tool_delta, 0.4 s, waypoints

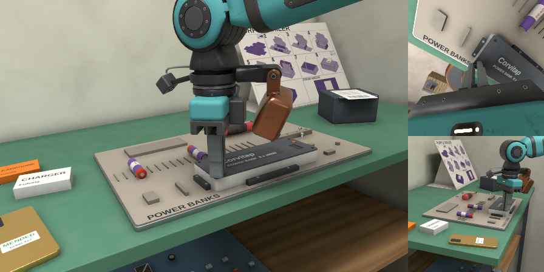R 11 208 457, 0 100 0, 26 0 97, 7. Camera 1106, -2 32 95, 100 5 0

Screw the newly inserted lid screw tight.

R500500500500500443515
